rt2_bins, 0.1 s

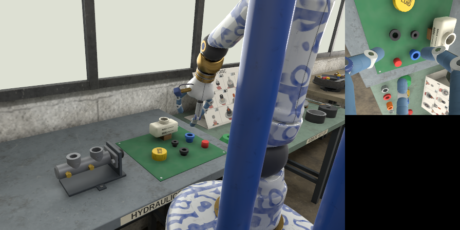R 405 -20 994, 36 1 -93, 88 -33 33, 62, tips 0 -39 146, 34 19 146, -34 19 146. Camera -314 388 1315, 84 -39 -37, -40 -91 5

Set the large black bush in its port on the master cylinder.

0 128 131 122 124 129 131 144 128 128 128 128 128 128 128 128 128
